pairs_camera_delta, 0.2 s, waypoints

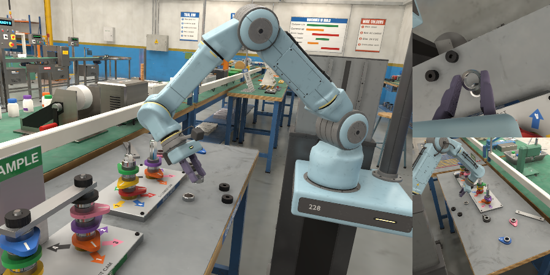R -31 101 804, 52 85 -7, -47 21 -86, 32. Camera 404, 6 -96 -27

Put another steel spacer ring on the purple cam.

position x=-28 y=-50 z=+18 rotation rx=+1.2 ry=-17.3 rz=-4.9 grip=-10
